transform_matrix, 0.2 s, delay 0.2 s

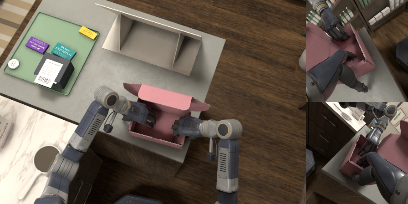R 487 -127 930, 1 11 -99, 11 99 11, 21, tips 16 31 123, 21 66 125, 4 68 125, -12 70 121, -28 66 109. L 512 61 905, 3 3 -100, 2 100 3, 96, tips 15 12 123, 21 -106 124, 3 -106 127, -12 -106 122, -28 -105 102. Base. Camera 190 -58 2096, 33 6 -94, 19 -98 0
right matrix: -0.994 0.108 0.013 0.487 0.108 0.988 0.112 -0.127 -0.001 0.112 -0.994 0.930; gripper: 0.021; thumb: 0.016 0.031 0.123; index: 0.021 0.066 0.125; middle: 0.004 0.068 0.125; ring: -0.012 0.070 0.121; little: -0.028 0.066 0.109
left matrix: -0.999 0.015 0.029 0.512 0.016 0.999 0.029 0.061 -0.029 0.030 -0.999 0.905; gripper: 0.096; thumb: 0.015 0.012 0.123; index: 0.021 -0.106 0.124; middle: 0.003 -0.106 0.127; ring: -0.012 -0.106 0.122; little: -0.028 -0.105 0.102
base: 0.000 0.000 0.000

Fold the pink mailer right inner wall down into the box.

right matrix: -0.994 0.107 0.016 0.486 0.108 0.988 0.112 -0.127 -0.003 0.113 -0.994 0.931; gripper: 0.003; thumb: 0.016 0.044 0.120; index: 0.021 0.058 0.123; middle: 0.004 0.063 0.124; ring: -0.012 0.067 0.121; little: -0.028 0.064 0.109
left matrix: -1.000 0.015 0.026 0.511 0.016 0.998 0.058 0.061 -0.025 0.058 -0.998 0.904; index: 0.021 -0.107 0.124; middle: 0.004 -0.106 0.125; ring: -0.012 -0.107 0.122
